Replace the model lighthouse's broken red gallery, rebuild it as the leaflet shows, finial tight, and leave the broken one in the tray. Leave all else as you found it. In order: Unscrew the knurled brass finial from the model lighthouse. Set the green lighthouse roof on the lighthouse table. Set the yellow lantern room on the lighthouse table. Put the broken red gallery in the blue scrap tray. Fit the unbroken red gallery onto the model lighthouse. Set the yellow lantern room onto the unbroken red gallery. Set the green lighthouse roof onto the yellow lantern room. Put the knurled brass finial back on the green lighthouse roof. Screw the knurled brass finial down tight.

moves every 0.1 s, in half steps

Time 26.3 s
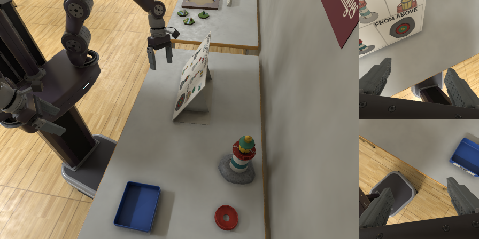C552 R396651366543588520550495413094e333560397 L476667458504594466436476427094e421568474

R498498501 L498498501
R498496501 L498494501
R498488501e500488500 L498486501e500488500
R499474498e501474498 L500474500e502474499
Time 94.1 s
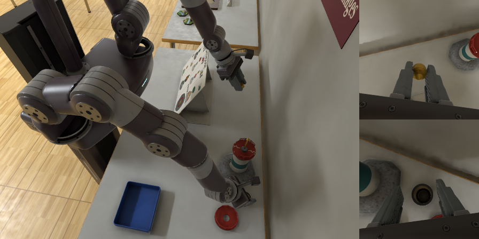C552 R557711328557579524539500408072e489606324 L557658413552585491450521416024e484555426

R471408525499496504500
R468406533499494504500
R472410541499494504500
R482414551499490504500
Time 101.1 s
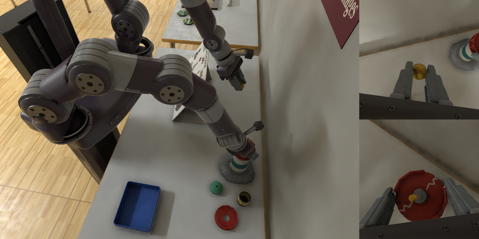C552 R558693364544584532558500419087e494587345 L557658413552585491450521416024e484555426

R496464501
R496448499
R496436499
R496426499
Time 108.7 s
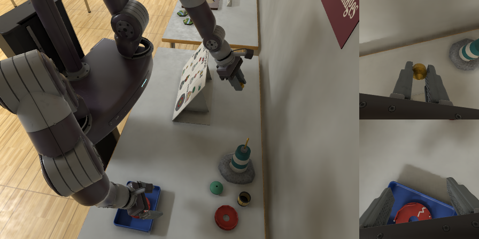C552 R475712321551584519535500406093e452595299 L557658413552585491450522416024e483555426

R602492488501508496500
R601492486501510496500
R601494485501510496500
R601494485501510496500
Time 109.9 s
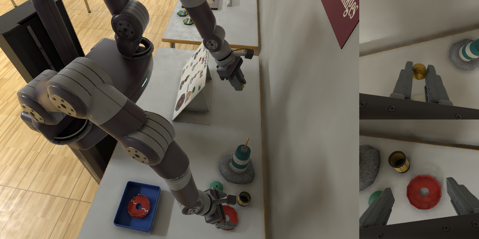C552 R538713312559580511517501402093e482601315 L557658413552585491450521416024e483555426

R521536493
R507532496500502498500
R500518498
hold
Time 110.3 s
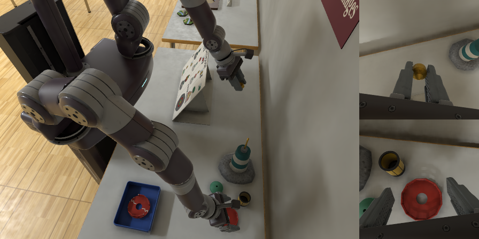C552 R541720311559580510516501401093e483608315 L557658413552585491450521416024e483555426

hold
hold
R495514503
R493530504
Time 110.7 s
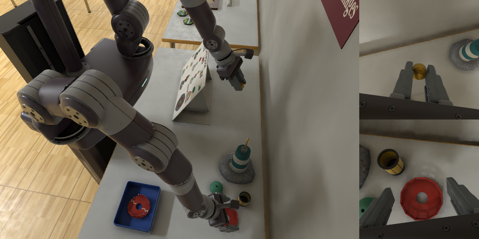C552 R541722311559580510516500401093e483609315 L557658413552585491450521416024e483555426

R493536504
R496532501
R498526500
R496520501
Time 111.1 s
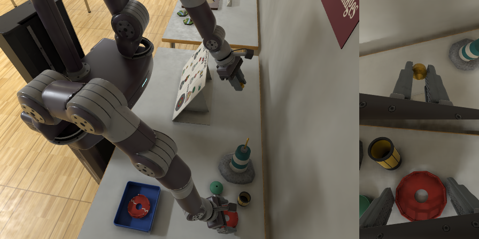C552 R540729312559580510516500401093e482617316 L557658413552585491450521416024e483555426

R498510500
hold
hold
R498498500500500500484
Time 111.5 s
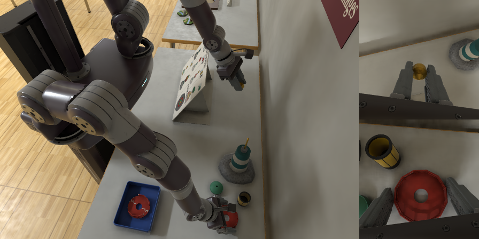C552 R540730312559580510516500401093e482619316 L557658413552585491450521416024e483555426

hold
hold
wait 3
R498478500
R498458502
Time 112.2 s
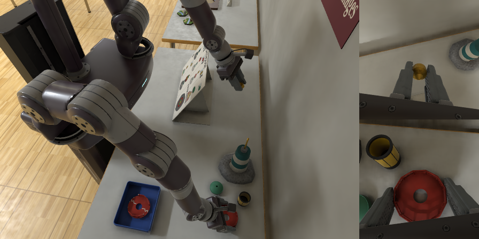C552 R540730312559580510516500401085e482617316 L557658413552585491450521416024e483555426

R502440510500498500500
R506426519500494500500
R511418532500490500500
R514414546500488500500
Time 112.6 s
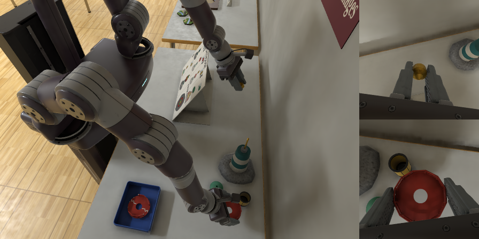C552 R541716314559580511519500402085e483602318 L557658413552585491450521416024e483555426

R518414554500486500500
R518412555502486500500
R516412554502486500500
R518412554500484500500
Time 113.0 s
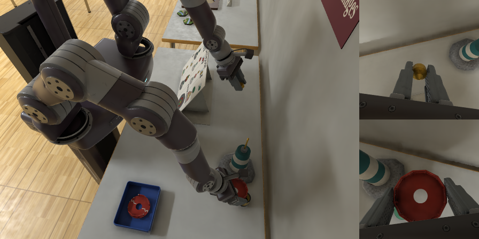C552 R545697325558580516528499404085e484585325 L557658413552585491450521416024e483555426

R518412554500484502500
R516414554502486502500
R518414554502486500500
R518416555502484500500
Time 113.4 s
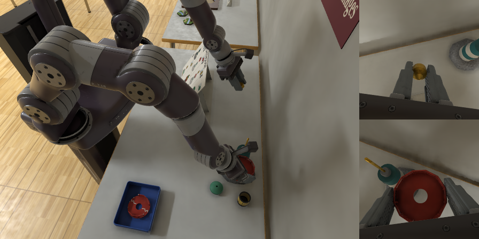C552 R549679337556580522538499407085e483569331 L557658413552585491450521416024e483555426

R519426561500482500500
R521442569500482500500
R525464577502482500500
R527482578502482500500
